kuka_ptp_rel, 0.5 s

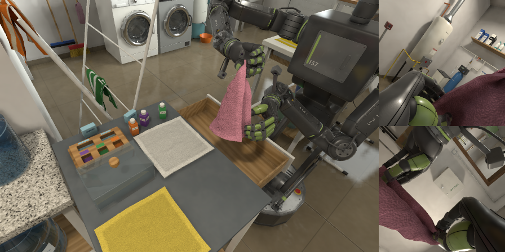R joints 106 53 -111 109 59 23 -59, 545 -52 1222, 85 50 17, -50 86 -1, 0, tips 18 40 125, 21 51 126, 8 51 127, -12 47 121, -27 49 109. L joints 35 0 -55 102 -54 -89 136, 564 4 1084, 95 -27 -17, -30 -94 -17, 23, tips 15 -28 124, 21 -66 125, 4 -66 125, -13 -67 122, -28 -69 109. Torso joints 448. Base. Camera 982 231 1495, -48 -53 -70, -78 62 6

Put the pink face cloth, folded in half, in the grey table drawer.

R: GRIP(0.4)
L: PTP_REL {A1 0.37, A2 -0.23, A3 0.38, A4 -1.30, A5 0.22, A6 0.81, A7 0.54}
L: GRIP(23.8)
